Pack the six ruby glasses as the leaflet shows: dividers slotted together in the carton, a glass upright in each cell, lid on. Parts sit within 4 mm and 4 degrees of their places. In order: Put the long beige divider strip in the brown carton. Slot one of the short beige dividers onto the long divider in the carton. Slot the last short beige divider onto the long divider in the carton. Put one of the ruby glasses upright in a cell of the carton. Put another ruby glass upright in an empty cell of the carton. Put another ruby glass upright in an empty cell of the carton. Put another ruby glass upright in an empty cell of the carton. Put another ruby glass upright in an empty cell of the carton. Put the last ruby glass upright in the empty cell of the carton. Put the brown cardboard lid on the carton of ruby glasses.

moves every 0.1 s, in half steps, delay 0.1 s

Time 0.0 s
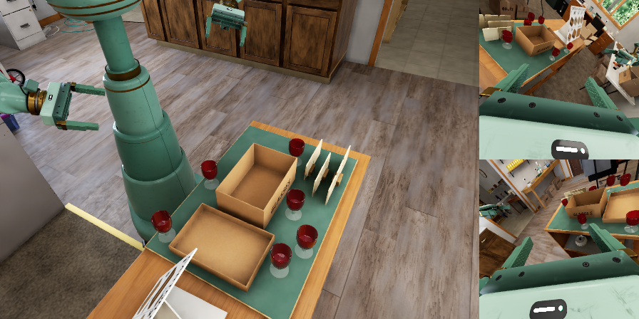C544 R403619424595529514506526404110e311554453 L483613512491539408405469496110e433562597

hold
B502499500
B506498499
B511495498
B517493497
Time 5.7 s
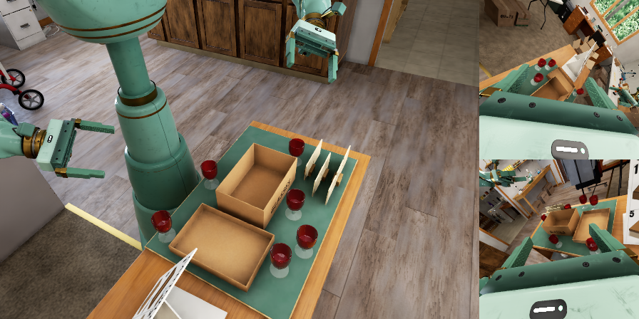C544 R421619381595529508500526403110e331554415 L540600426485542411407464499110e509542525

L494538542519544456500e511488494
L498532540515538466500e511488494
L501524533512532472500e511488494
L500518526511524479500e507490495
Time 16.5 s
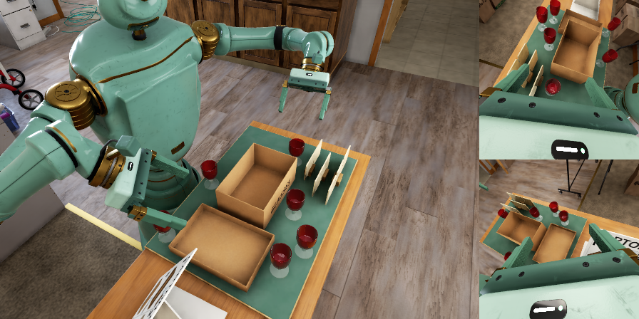C544 R470613341576564506508500400110e369618343 L540641437472565429407500536110e535626543

R498500502
L496498501
hold
L500502500
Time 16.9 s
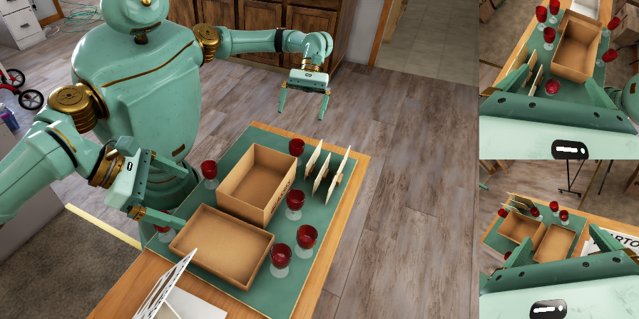C544 R470613342577564506508500400110e369620343 L539641438472564429407500537110e536628542

R496500499 L505502497500500500460
R472490498 L521512485500504498460
R446480496 L541524472502506498460
R430476493 L555532460504508499460
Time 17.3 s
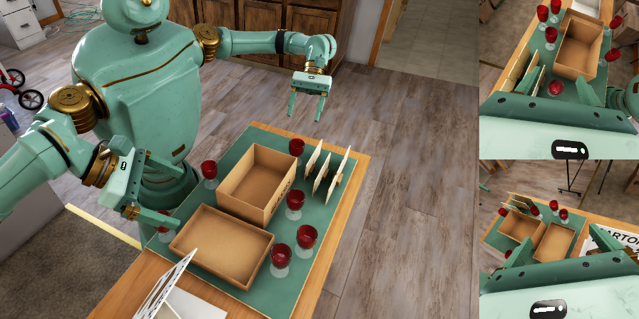C544 R466612341577564506508500400110e367619343 L543643435471565430408500538070e537629540

R424474492 L564536455505508497460
R432476494 L568538454505508497500
R446480496 L568538454505508497500
R470490497 L568538452505508497500
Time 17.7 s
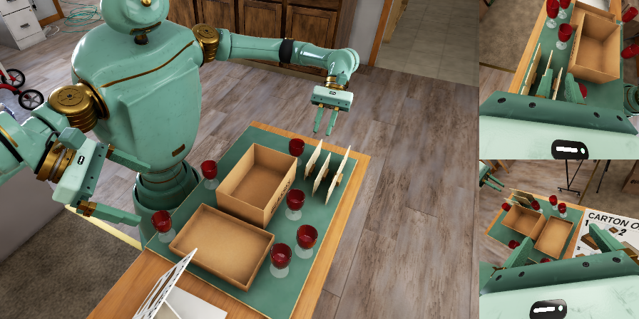C544 R451606340577564506508500400110e353615348 L556651425467567434410499545026e541631526

L566536453505508497500
L557530460505506497500
L543522472505504497500
L522512485
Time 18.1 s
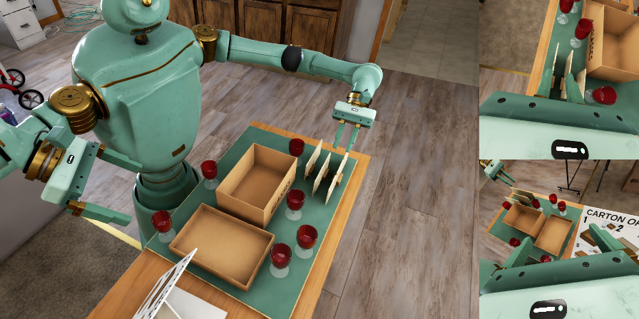C544 R449606340576564506508500400110e350614350 L569658416464570439413499550026e542629506

hold
hold
hold
L495520493
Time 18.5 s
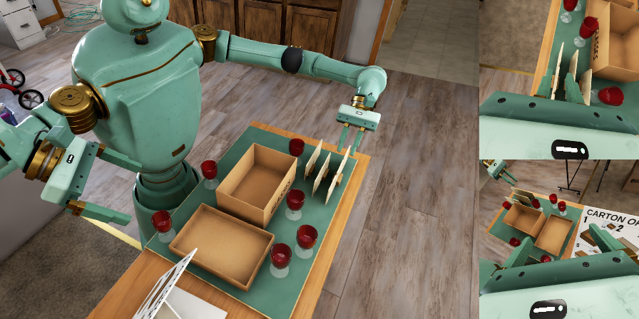C544 R449606340576564506508500400110e350614350 L571659415464571439414499550026e542628502

L488542484
L487552482
L490548486500500498500
L493542493
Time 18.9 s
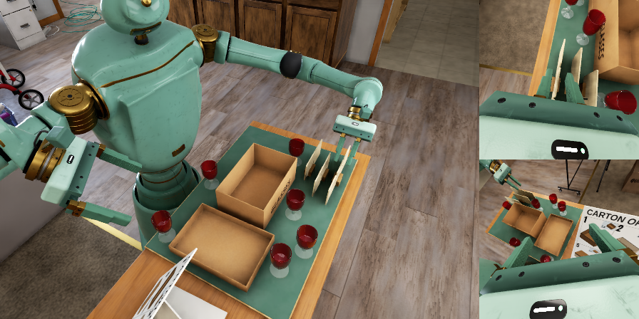C544 R449606340576564506508500400110e350614350 L569668412464571439414499550026e541631500

L496534497
L498520500
hold
hold
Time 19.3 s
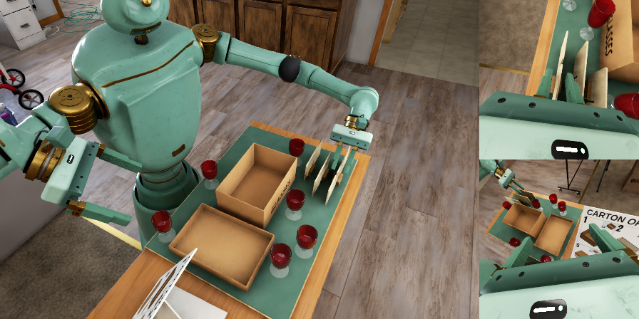C544 R449606340576564506508500400110e350614350 L568674411465571439414500550026e540635499

L500498500500500500474
hold
hold
hold
hold
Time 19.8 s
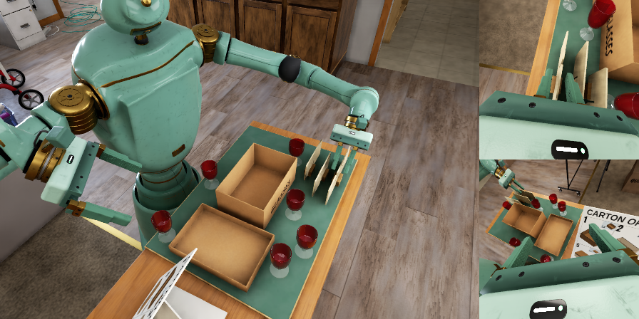C544 R449606340576564506508500400110e350614350 L568674411465571439414500550026e540635499

hold
L500496502
L500476502
L498452502
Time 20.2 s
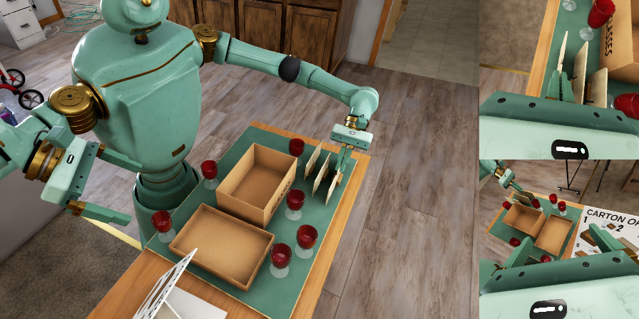C544 R449606340576564506508500400110e350614350 L568674411465571439413500550002e540635499

L496436499
L492430499
L468426495
L441426491
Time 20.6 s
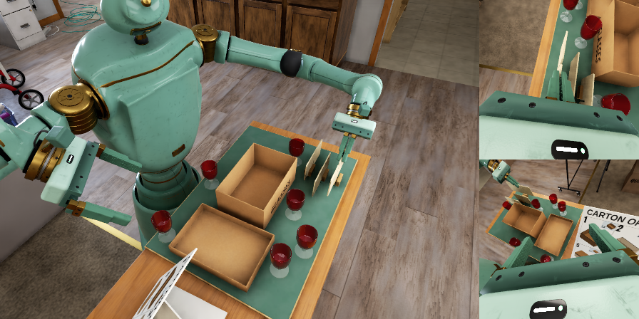C544 R449606340576564506508500400110e350614350 L567661411465571439413500550002e542629500

L417440487
L401456483
L394474482
L392486481
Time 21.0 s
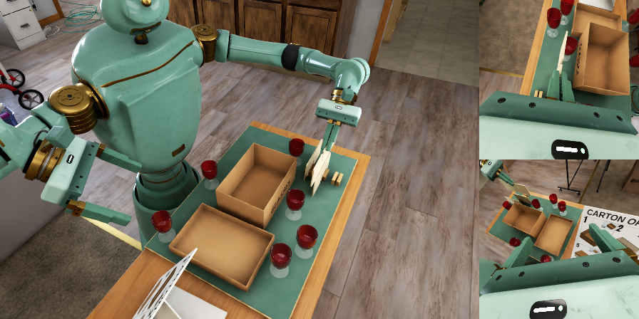C544 R449606340576564506508500400110e350614350 L551648408465572439413500550002e542628506

L392492481
L390496481e496520489
L390498481e493524479
L394498482e494518473
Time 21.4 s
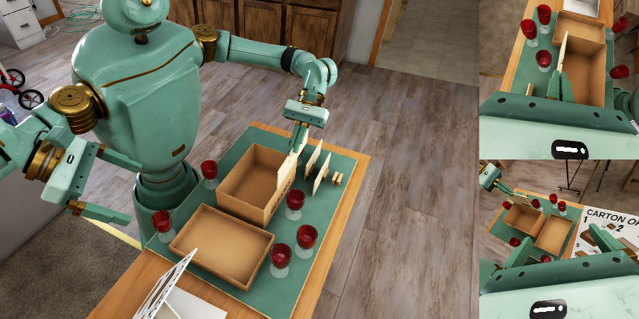C544 R449606340576564506508500400110e350614350 L528646404465571439413500550002e542631506

L407500484
L425500489
L457498493
hold
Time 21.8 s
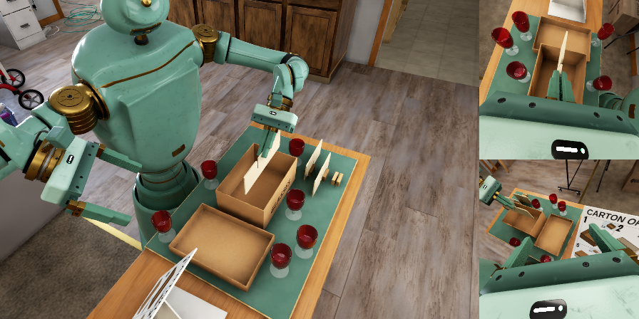C544 R449606340576564506508500400110e350614350 L507646401465571439413500550002e541634500

hold
hold
L500512500500502500500
L498524500
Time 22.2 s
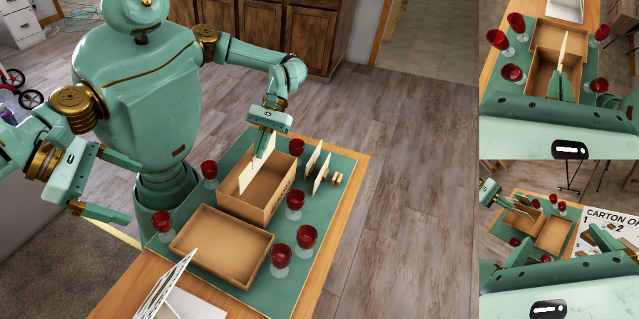C544 R449606340576564506508500400110e350614350 L506646400465571439413500550002e540634499

L498528500
L500530502
L500540502
L500550500
